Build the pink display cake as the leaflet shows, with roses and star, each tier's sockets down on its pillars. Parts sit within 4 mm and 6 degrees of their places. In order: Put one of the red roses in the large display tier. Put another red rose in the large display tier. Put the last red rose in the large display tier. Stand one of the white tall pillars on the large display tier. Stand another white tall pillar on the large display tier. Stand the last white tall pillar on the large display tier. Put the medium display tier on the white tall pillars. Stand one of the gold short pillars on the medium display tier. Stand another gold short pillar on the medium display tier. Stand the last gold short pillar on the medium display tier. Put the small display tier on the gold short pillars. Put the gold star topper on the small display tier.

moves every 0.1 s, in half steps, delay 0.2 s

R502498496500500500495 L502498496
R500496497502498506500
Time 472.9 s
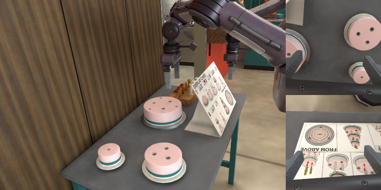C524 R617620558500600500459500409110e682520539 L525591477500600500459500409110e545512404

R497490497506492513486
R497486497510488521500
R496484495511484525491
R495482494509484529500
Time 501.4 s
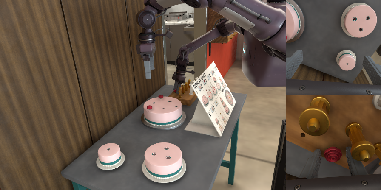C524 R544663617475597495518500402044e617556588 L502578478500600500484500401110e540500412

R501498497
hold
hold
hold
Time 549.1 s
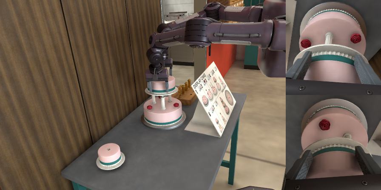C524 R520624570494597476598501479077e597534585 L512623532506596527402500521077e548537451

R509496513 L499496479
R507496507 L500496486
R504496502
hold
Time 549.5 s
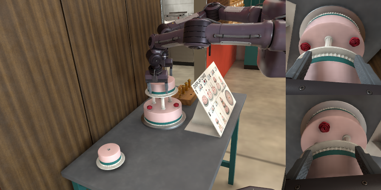C524 R521624572494597475598501480077e598534586 L511624529505596527402499521076e546536448

L502498496
hold
hold
R503498493 L503498493
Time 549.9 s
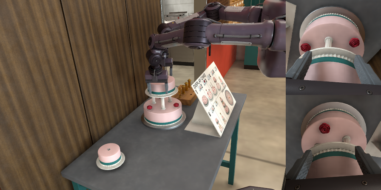C524 R521623573494597475598500480077e598534586 L511624529505596527402499521076e546536448

R505498492 L505498492
hold
L504498495
hold
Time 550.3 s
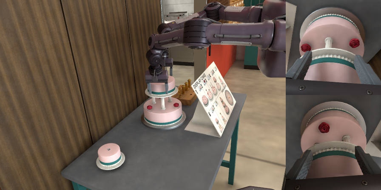C524 R521623572494597475598501480077e598534586 L511624528505596527402499521076e546536447

hold
R509498521 L497498473
R515500545500502500496 L493496448500498500500
R533508555500506500500 L488494427500490500500e486490438
R550516556502510499490e534504531 L489492417500482500500
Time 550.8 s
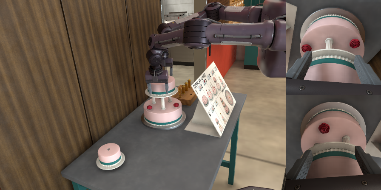C524 R522624576494597475598501479077e600534587 L511623525505596527402499521076e545536441

R563522561500512500500e544504536 L488488408499476498500
R567524567500514500495 L488486403499472498500
R570530569500514500500 L487490399497472499500
R566526569500514500495 L486488400500474500500
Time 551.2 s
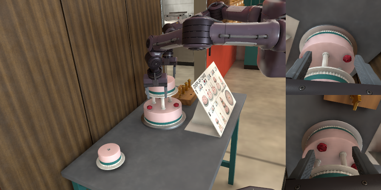C524 R535629591492597476596500470062e611535595 L507621504501596527400500503076e543532422

R566526569500516500500 L484488401500474500500
R566524569500516500487 L486490409499474498500
R568524568500514500500 L490492428499480498500
R568526568500514500500 L495494451499488498500
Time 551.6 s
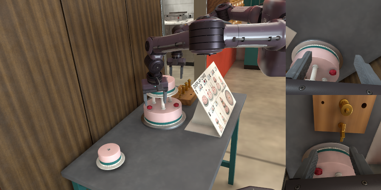C524 R549635607489597477591500460044e623538602 L504619483495597526401500483076e545532404

R565526568502514499500 L498496475500494500500
R560524564502512499500 L499498491
R547518551500510500500
R532510532500508500500
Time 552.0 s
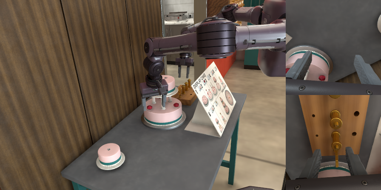C524 R561640621488597478587500452044e632541604 L503618477494597525403500477076e547533398

R518504512
hold
hold
R501496497
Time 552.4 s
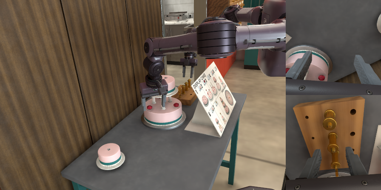C524 R567643627487597478585500448044e634542605 L503618477494597525403500477076e547533398

hold
hold
L502498499
R501496497 L502498499
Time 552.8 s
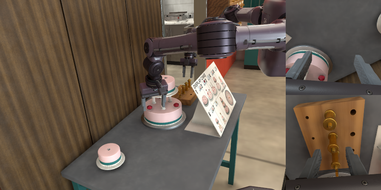C524 R567643628487597478585500448044e634542605 L503618477494597525403500477076e547533398

L502500499
hold
hold
hold
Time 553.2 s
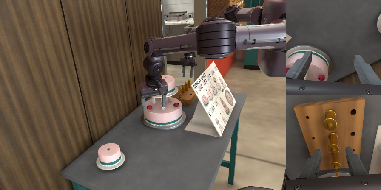C524 R566642628487597478585500448044e633542605 L503618477494597525403500477076e547533399

R494518483
R485538469498500501500e474512493
R486552471
R491554479
R498546489
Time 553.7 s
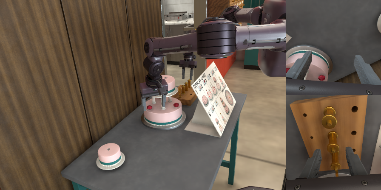C524 R564648624487597478585500448044e630544604 L503619477494597525403500477076e547533399

R501532494 L503498498
R503514498
R502502496
hold
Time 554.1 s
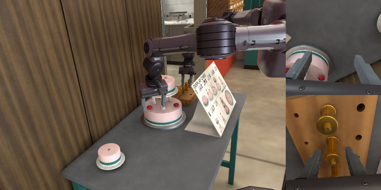C524 R564658622487596477585499448044e628548603 L503618477494597525403500477076e547533399

R501498497501500502468
hold
hold
hold
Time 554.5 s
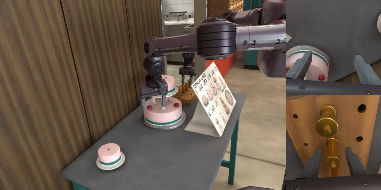C524 R563658622486596478585500448043e628548603 L503618477494597525403500477076e547533399

hold
hold
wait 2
R502482496
R502464496
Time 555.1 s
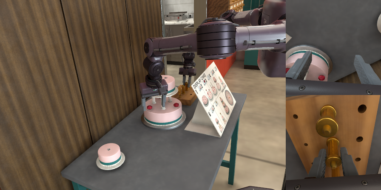C524 R563658622486596478585500448025e628548603 L503618477494597525403500477076e547533399

R503448498501500497500
R501438497
R488424493
R476414489
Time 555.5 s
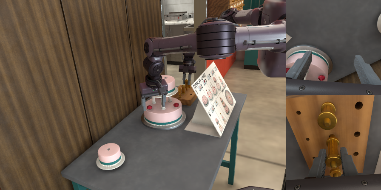C524 R563648622487597478585500448025e631544604 L503618477494597525403500477076e547533399

R461408484500500500500
R453406483e464464488
R450404482e457460485
R450404482e452462481
